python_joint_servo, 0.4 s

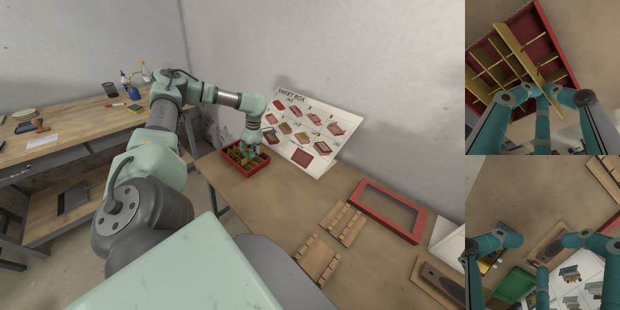R joints 92 43 -77 110 143 -129 105, 460 -202 1040, 0 0 -100, 98 17 0, 53, tips 0 -35 136, 30 18 136, -30 17 136. L joints 111 65 -125 99 123 -87 147, 457 423 924, -2 -1 -100, 2 -100 1, 1, tips 0 10 147, 7 -4 147, -6 -3 148. Torso joints 370. Base. Head 52 43. Camera 77 66 1410, 45 57 -69, 79 -62 0
right.servo_j([1.607, 0.743, -1.341, 1.920, 2.497, -2.260, 1.832])
right.gripper.move(0.053)
right.move_thumb(0.000, -0.035, 0.136)
right.move_index(0.030, 0.018, 0.136)
right.move_middle(-0.030, 0.017, 0.136)
left.servo_j([1.933, 1.132, -2.181, 1.734, 2.140, -1.517, 2.565])
left.gripper.move(0.001)
left.move_thumb(0.000, 0.010, 0.147)
left.move_index(0.007, -0.004, 0.147)
left.move_middle(-0.006, -0.003, 0.148)
torso.move(0.370)
base.move(0.000, 0.000, 0.000)
head.move(0.905, 0.754)

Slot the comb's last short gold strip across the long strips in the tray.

right.move_index(0.030, 0.017, 0.136)
right.move_middle(-0.030, 0.018, 0.136)
left.servo_j([1.932, 1.126, -2.180, 1.735, 2.140, -1.515, 2.571])
left.gripper.move(0.000)
left.move_thumb(0.000, 0.006, 0.145)
left.move_index(0.002, -0.001, 0.144)
left.move_middle(-0.002, 0.001, 0.145)
